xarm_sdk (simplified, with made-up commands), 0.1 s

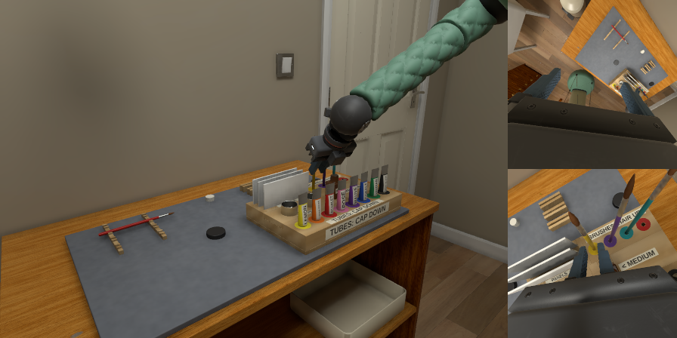R 562 -525 125, 46 -42 -78, -67 -74 0, 20. L 841 -36 624, 0 0 -100, 0 -100 0, 110. Camera 327 302 403, 44 -84 -31, -89 -45 -3
right.set_servo_cartesian([561.8, -525.1, 124.7, 179.8, -38.6, -42.1])
right.set_gripper_position(154)
left.set_servo_cartesian([840.7, -36.4, 624.3, -179.9, 0.2, 0.0])
left.set_gripper_position(850)

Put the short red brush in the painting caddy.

right.set_servo_cartesian([561.2, -506.8, 155.3, 180.2, -35.9, -44.7])
left.set_servo_cartesian([839.9, -35.8, 624.9, -179.9, 0.1, 0.0])
